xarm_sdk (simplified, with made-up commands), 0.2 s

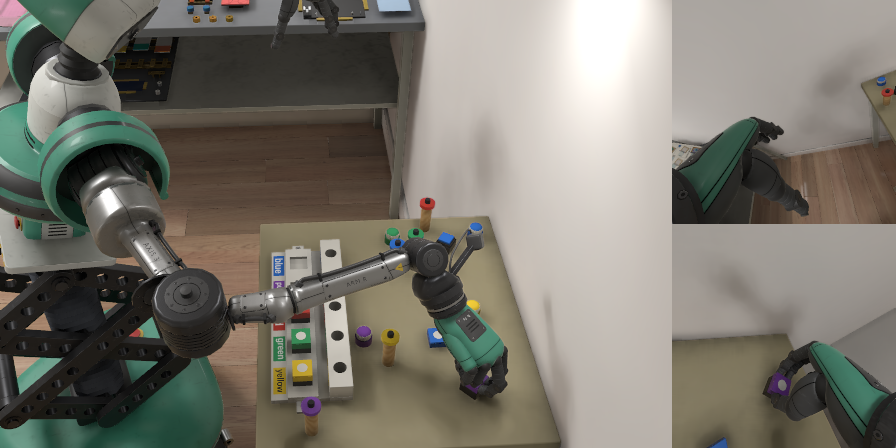R 512 -660 32, 2 -3 -100, 35 -94 3, 24, tips 15 27 124, 23 66 125, 6 66 125, -10 43 56, -22 42 51. L 512 -15 288, 0 0 -100, -100 0 0, 96, tips 15 12 123, 21 -106 124, 4 -106 125, -13 -107 122, -28 -104 102. Base. Camera 27 -1178 960, 32 67 -67, 91 -42 1
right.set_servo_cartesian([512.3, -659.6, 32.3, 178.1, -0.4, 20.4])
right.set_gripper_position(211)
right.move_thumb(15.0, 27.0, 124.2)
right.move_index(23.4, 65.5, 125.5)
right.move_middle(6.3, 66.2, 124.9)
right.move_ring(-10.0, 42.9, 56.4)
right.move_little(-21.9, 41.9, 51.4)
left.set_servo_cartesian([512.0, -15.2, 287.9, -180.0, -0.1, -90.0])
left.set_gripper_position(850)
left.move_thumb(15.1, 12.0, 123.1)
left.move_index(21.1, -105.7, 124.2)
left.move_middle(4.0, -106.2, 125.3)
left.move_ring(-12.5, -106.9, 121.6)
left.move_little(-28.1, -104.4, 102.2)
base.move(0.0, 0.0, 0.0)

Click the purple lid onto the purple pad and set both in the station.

right.set_servo_cartesian([512.7, -658.7, 15.9, 178.5, -0.1, 20.4])
right.set_gripper_position(80)
right.move_thumb(19.8, 64.0, 108.4)
right.move_index(20.5, 44.3, 117.5)
right.move_middle(5.4, 48.5, 117.2)
right.move_ring(-10.1, 43.2, 56.3)
right.move_little(-21.6, 42.1, 51.4)
left.set_servo_cartesian([513.0, -16.4, 287.1, -180.0, 0.0, -90.0])
base.move(0.1, 0.0, 0.0)
